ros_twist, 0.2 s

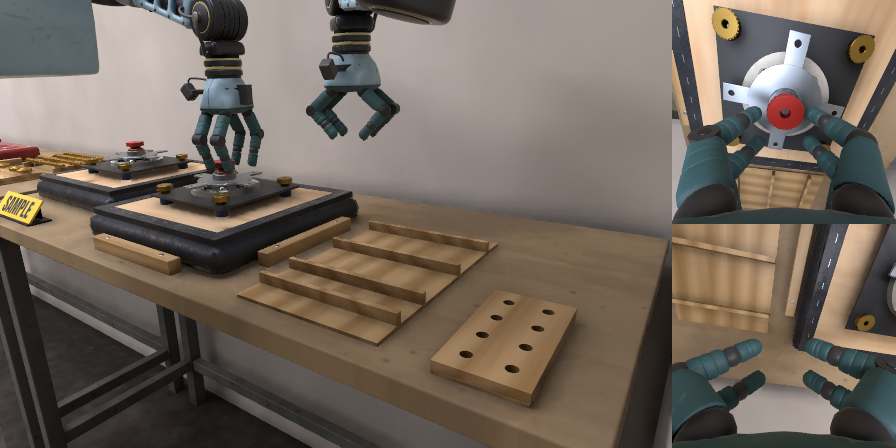R 464 -216 149, 0 0 -100, -18 98 0, 38, tips 19 -27 112, 19 27 111, -19 27 111, -19 -27 111. L 358 -41 120, 0 0 -100, 99 15 0, 45, tips 18 31 131, 19 -31 131, -19 -30 131, -19 30 131. Base. Camera -182 -669 255, 76 58 -30, 60 -80 -3

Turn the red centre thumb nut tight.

right_twist: {linear: {x: 0.000, y: 0.000, z: 0.000}, angular: {x: 0.00, y: 0.00, z: 0.00}}
right_gripper: {position: 0.038}
right_thumb: {thumb_x: 0.000, thumb_y: 0.000, thumb_z: 0.000}
right_index: {index_x: 0.000, index_y: 0.000, index_z: 0.000}
right_middle: {middle_x: 0.000, middle_y: 0.000, middle_z: 0.000}
right_ring: {ring_x: 0.000, ring_y: 0.000, ring_z: 0.000}
left_twist: {linear: {x: 0.000, y: 0.000, z: 0.000}, angular: {x: 0.00, y: 0.00, z: 0.00}}
left_gripper: {position: 0.043}
left_thumb: {thumb_x: 0.000, thumb_y: -0.016, thumb_z: 0.000}
left_index: {index_x: 0.000, index_y: 0.015, index_z: 0.003}
left_middle: {middle_x: 0.000, middle_y: 0.013, middle_z: 0.000}
left_ring: {ring_x: 0.000, ring_y: -0.016, ring_z: 0.000}
cmd_vel: {linear: {x: 0.000, y: 0.000}, angular: {z: 0.00}}
